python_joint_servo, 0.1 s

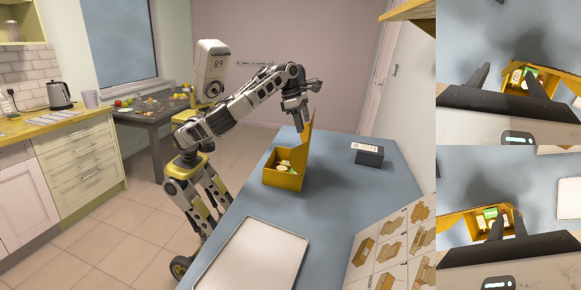R joints 121 27 -84 78 -82 103 -128, 504 -128 1129, 33 0 -94, 1 -100 0, 21. L joints 136 30 -111 86 112 -85 59, 500 142 1095, 35 2 -94, 12 -99 3, 76. Torso joints 300. Base. Camera 584 -982 1434, -40 82 -42, 90 43 -2
right.servo_j([2.118, 0.466, -1.461, 1.359, -1.426, 1.805, -2.232])
right.gripper.move(0.021)
left.servo_j([2.379, 0.517, -1.936, 1.509, 1.962, -1.490, 1.023])
left.gripper.move(0.076)
torso.move(0.300)
base.move(0.000, 0.000, 0.000)

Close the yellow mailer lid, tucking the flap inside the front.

right.servo_j([2.241, 0.286, -1.552, 1.045, -1.302, 1.870, -2.351])
right.gripper.move(0.000)
left.servo_j([2.380, 0.510, -1.958, 1.460, 1.999, -1.525, 1.136])
